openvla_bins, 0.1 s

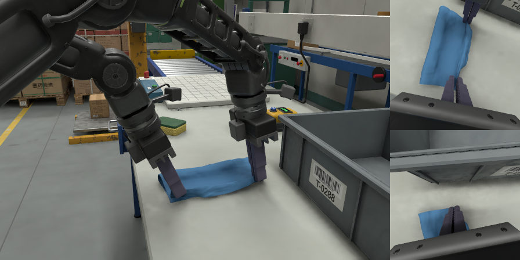R 140 95 722, 19 89 41, 35 33 -88, 2. L -35 116 656, 37 81 46, 36 33 -87, 7. Camera 359, 0 -94 -35

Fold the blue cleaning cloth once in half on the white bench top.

128 128 128 128 128 128 52 128 128 128 128 128 128 56
